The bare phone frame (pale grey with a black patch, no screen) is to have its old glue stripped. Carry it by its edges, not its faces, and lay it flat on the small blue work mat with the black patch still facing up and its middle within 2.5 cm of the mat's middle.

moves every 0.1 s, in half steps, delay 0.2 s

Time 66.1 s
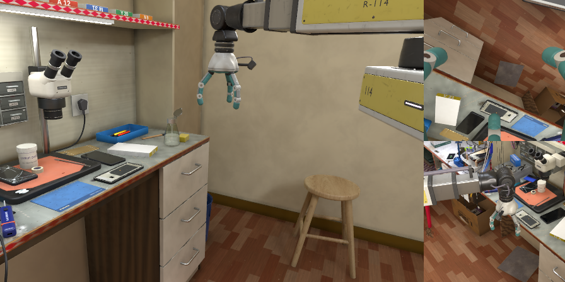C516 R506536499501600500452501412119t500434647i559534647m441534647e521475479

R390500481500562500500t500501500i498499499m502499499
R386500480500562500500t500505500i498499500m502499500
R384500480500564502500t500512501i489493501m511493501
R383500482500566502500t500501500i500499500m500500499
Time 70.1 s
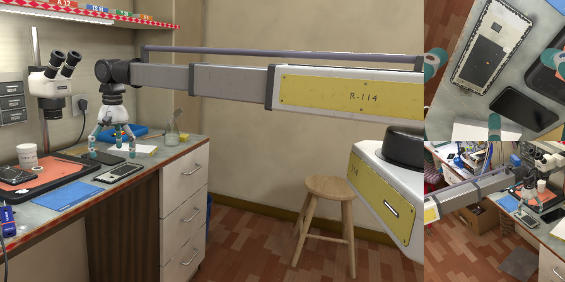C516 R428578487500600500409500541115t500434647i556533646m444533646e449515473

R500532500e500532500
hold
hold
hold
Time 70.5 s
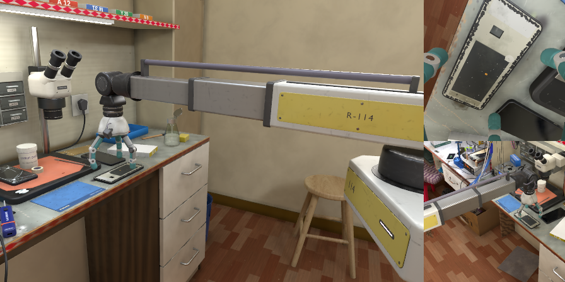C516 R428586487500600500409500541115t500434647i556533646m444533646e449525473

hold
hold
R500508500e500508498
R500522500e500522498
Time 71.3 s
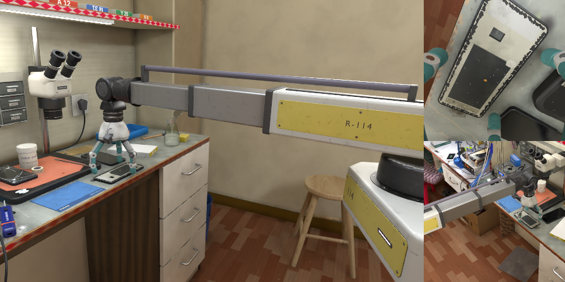C516 R428592487500600500409500541115t500434647i556533646m444533646e449530473

hold
Ri500499501m500499501
hold
hold
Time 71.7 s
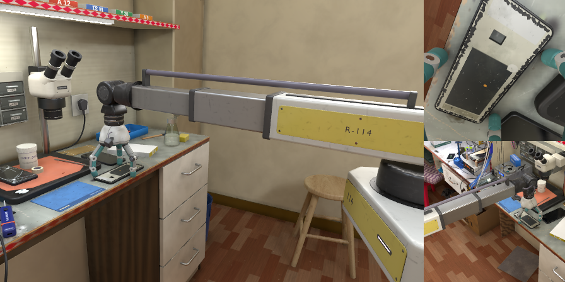C516 R428592487499600501409499541115t500434647i557533646m443533646e450531473

Rt500504500i496497501m504497501
Rt500505500i495496501m505496501
hold
Rt500504500m506496501
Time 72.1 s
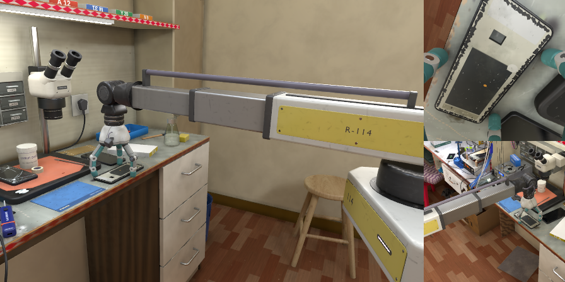C516 R428592487499600501409499541115t500435647i556533646m443533646e450531473

Ri494496501
hold
Ri493496501m507496501
Rt500509501i485491502m515491502
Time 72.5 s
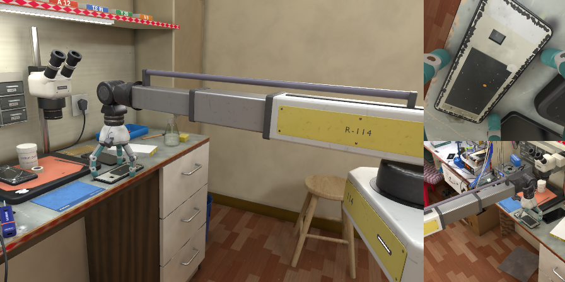C516 R428593487499600501409499541113t500437647i557533646m443533646e450531473

Rt500515500i477487500m523487500
Rt500516500i476486500m524486500
hold
hold
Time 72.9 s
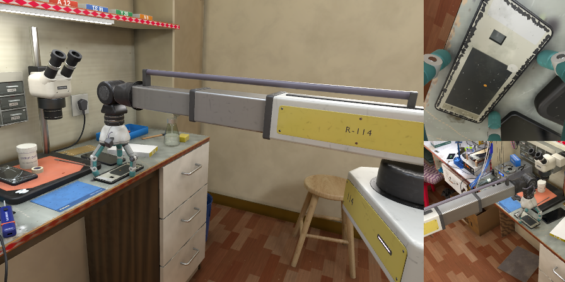C516 R429592486499600501409498541102t500438647i550529646m450529646e450531473

hold
Rt500524498i483490498m517490498
Rt500525498i482489497m518489497
R496502502
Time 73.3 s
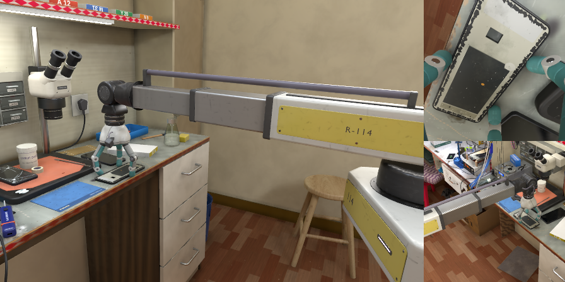C516 R429592486499600501409498541089t500439647i542525646m458525646e450531473

R496494502e492492503
R496490502e494488503
R498490502e496490502
hold
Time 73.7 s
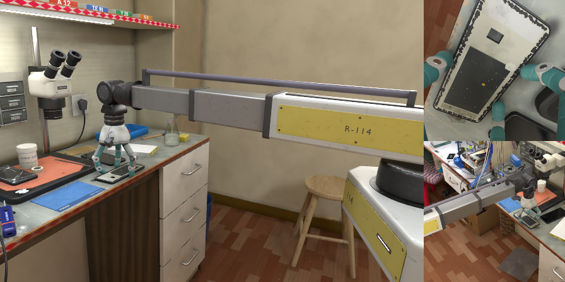C516 R429592486500600500409500541073t500442646i530524644m470524644e450531473

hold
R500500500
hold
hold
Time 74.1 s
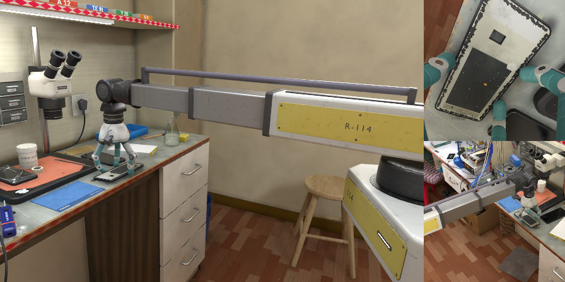C516 R428591487500600500409500541073t500444646i529525645m471525645e449530473

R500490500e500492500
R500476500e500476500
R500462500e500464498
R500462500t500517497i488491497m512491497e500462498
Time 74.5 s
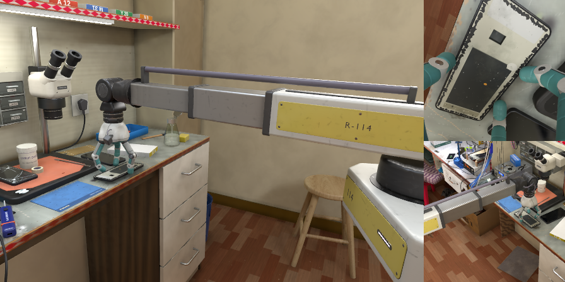C516 R428590487500600500409500541061t500453646i527521644m473521644e449529473

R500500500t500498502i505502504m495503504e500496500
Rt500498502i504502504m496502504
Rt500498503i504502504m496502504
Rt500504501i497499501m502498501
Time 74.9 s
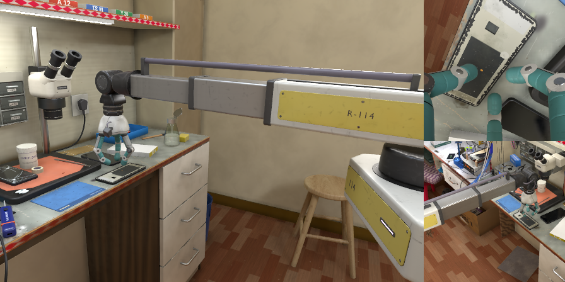C516 R428586487500600500409500541041t500467645i523513645m477514644e449523473

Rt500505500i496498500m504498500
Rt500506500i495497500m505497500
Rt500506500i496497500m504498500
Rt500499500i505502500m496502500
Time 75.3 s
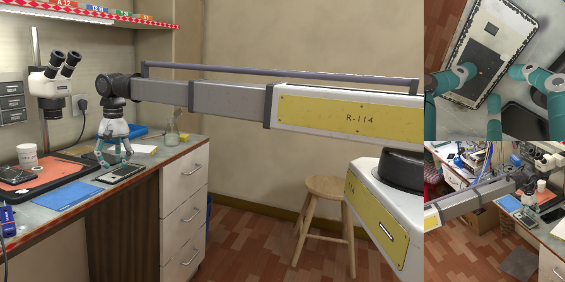C516 R428587487500600500409500541040t500469647i523514647m477513647e449525473

Rt500493500i509505500m491505500
Rt500489500i512507500m488507500
Rt500489500i511507500m489507500
Rt500489500i511506500m489506500
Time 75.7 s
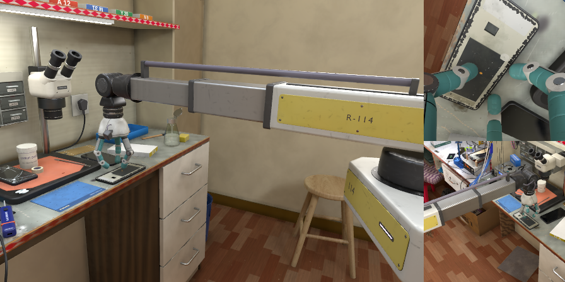C516 R428587487500600500409500541046t500468647i527515647m473515647e449525473

Rt500489500i511506500m490506500
Rt500489500i511506500m489506500
Rt500489500i510506500m489506500
Rt500488500i510506500m489506500
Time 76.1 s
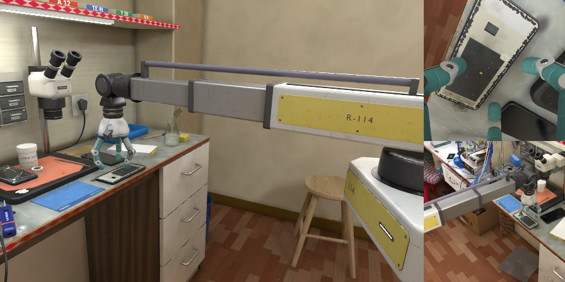C516 R428587487500600500409500541079t500452647i541523647m459524647e449525473

Rt500488500i510506500m490506500
Rt500489500i510506500m491506500
hold
hold
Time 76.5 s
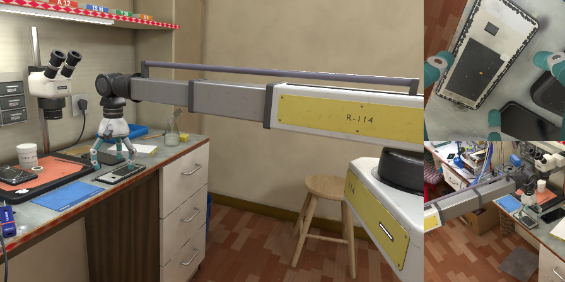C516 R428587487500600500409500541104t500439647i551529647m448530647e449525473

hold
hold
hold
hold
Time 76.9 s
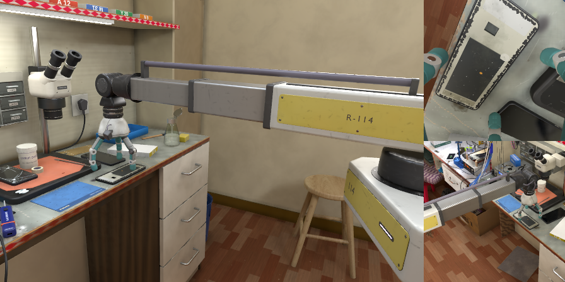C516 R428587487500600500409500541114t500435647i557532647m444533647e449525473

hold
R508500501500502500500
R514500502500504500500
hold
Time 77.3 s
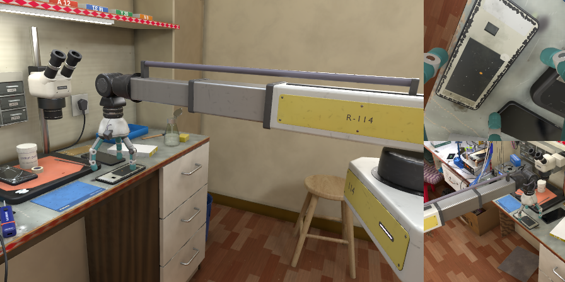C516 R428587487500600500409500541114t500434647i557532647m444533647e449525473

R502500500500502500500
hold
R500500500
hold
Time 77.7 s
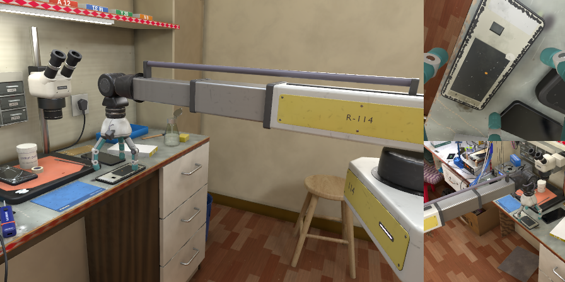C516 R430587487500600500410500543114t500434647i557533647m444533647e451525473

R500510500e502510498
R500524500e502524498
R500534500e502534498
R500530500e502530498
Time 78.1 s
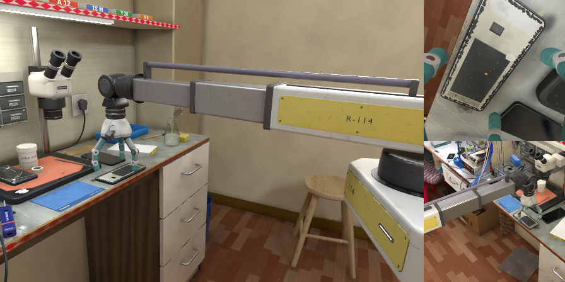C516 R430589487500600500410500543114t500434647i557533647m444533647e451528473

R500516500e502516498
R500506500500500500500m499500500
hold
Rm499499501
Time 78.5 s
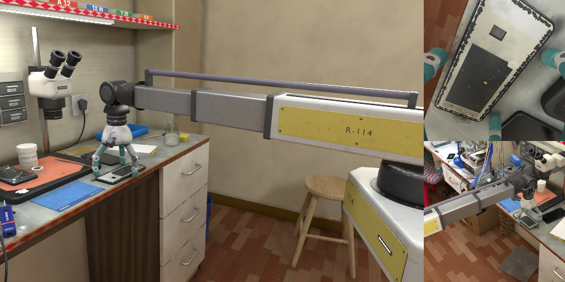C516 R430592487499600501410499543115t500434647i557533646m444534646e451531473

hold
Rt500502500i498498501m502497501
Rt500505499i495497500m505496500
Rt500500499
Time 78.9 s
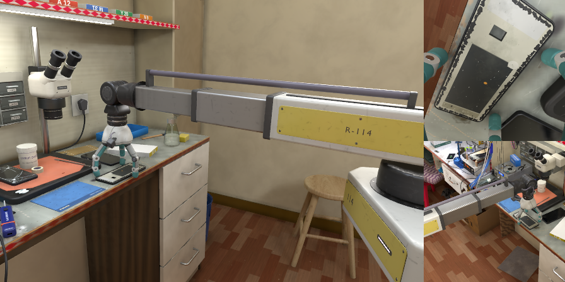C516 R430593487498600501410498543115t500434647i557533646m444534646e452531473

Rt500499500i494496501m506496501
Ri493496501m507495501
hold
hold
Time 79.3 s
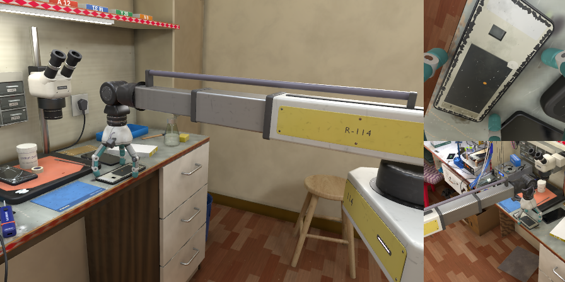C516 R430593487498600501410498543115t500434646i557533645m444533645e452531473

hold
hold
hold
hold
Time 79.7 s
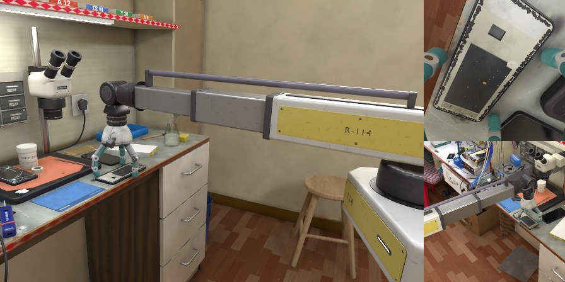C516 R430593487498600501410498543115t500434647i557532645m443532645e452531473

Rt500505501i492496502m509495502
Rt500508501i488494502m512493502
hold
hold
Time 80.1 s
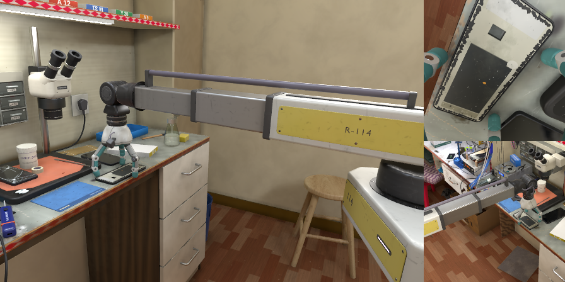C516 R430593487498600501410498543115t500435647i557532645m444533645e452531473

Rt500506500i488493501m511493501
Rt500508500i488493501m512493501
Rt500509500i486492501m513492501
R498498500t500510500i485492501m515492501
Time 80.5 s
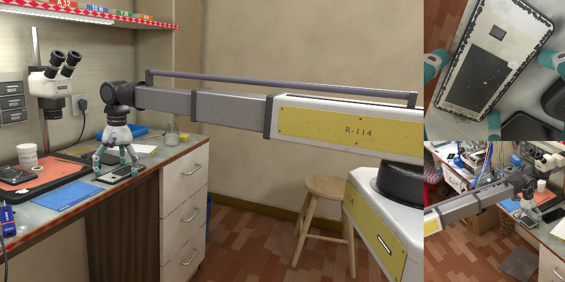C516 R430593487498600501410498543107t500437647i553531646m447530646e452531473

R498492500t500511500i484491500m516491500
R500490500t500511500i484491500m516491500
Rt500515499i486490498m514490498
Rt500518499i487490498m513490498
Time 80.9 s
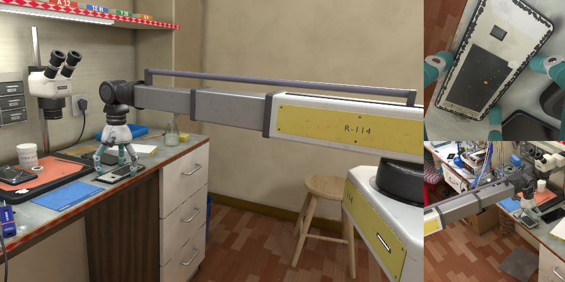C516 R430592487499600500410499543089t500441647i542526646m459526646e452531473

Rt500520498i486489497m514488497
Rt500521498i486488497m514488497
Rt500521498i487487497m513487497
R498498502
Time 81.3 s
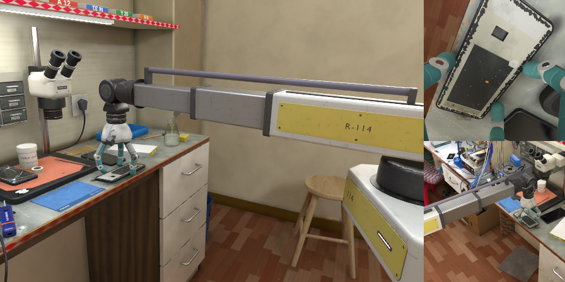C516 R430591487500600500410499543077t500444647i533526646m467525646e451530473

R498486502e498484502
R500470500e498468502
R502458500e500460500
R500464500e500464500
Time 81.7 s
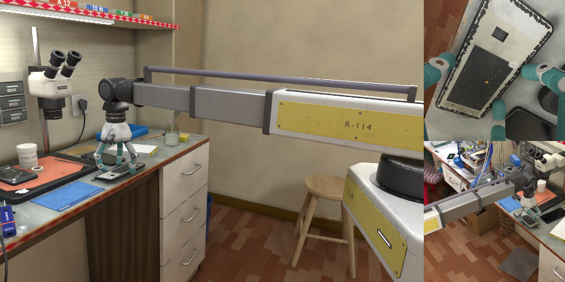C516 R430589487500600500410500543074t500444647i531526646m470525646e451529473

R500480500
hold
hold
Ri492485497m507487497
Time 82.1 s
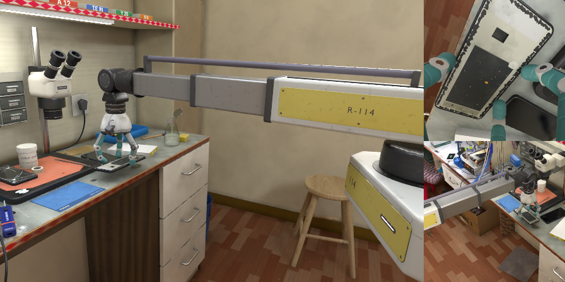C516 R430583487500600500410500543073t500444647i531526646m471525646e451522473

hold
R498500498
R492500485
R482500468i493484497m504487497
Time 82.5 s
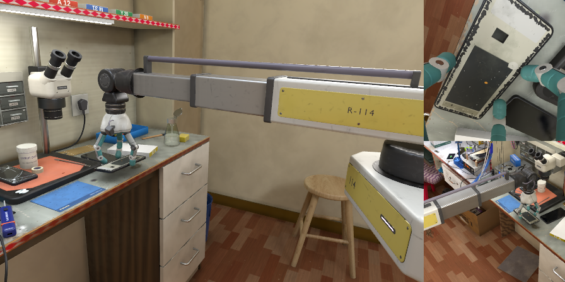C516 R430584487500600500410500543072t500444647i530526646m472524646e451522473

R472500448502500502500
R463500435502498502500
R457500422i494483496
R454500416500498502500
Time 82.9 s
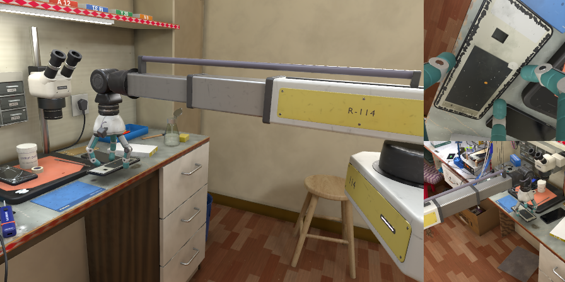C516 R425584477499600501410499543072t500444646i530526646m473524645e447522464

R452500412
R452500412502500504500
R454500416i495482497
R459500425502498502500
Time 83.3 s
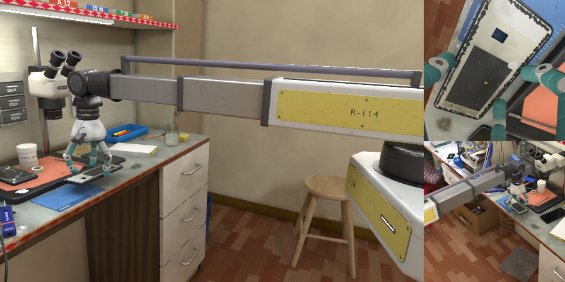C516 R415584460498600502409497542072t500444646i530526646m473524645e439522449

R465500439
R473500453m502486498
R485500472500500502500
hold
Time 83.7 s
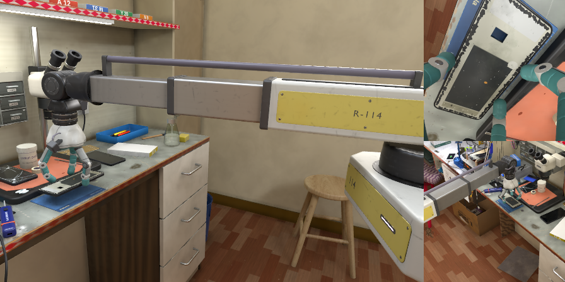C516 R407584446497600503409496541072t500443646i530525646m473524645e432522436

hold
hold
Ri495482497
R500510500e500510500
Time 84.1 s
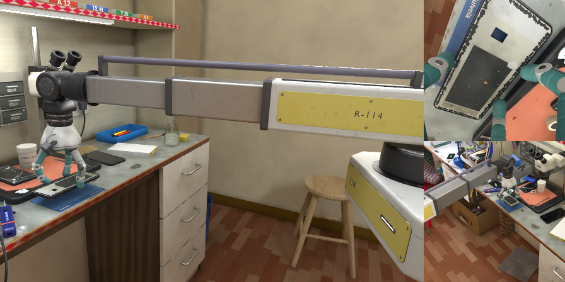C516 R406584445496600503409495541072t500443646i530525646m473524645e432522435

R500524500e500524500
R500536500i496481496m501487498e500536500
R500536500e500536500
R502524500e500526500
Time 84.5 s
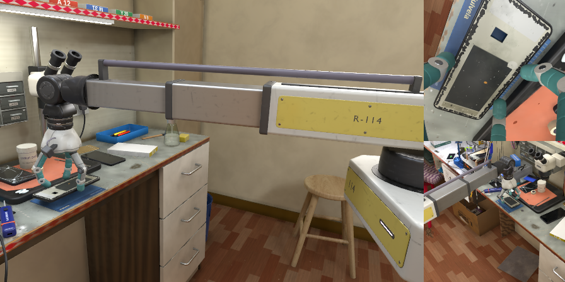C516 R406588445496600503409495541072t500443646i531525646m473524645e432526435

Rm500486498
R500500500
hold
hold
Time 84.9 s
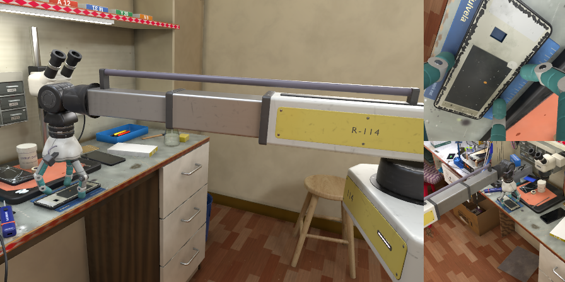C516 R406591445496600503409495541072t500443646i531525645m473524645e433529435

Ri496481497m499487499
Rt500511500i496493499m501496500
Rt500501500i500501500m500500499
Rt500499500i501500500m499500500
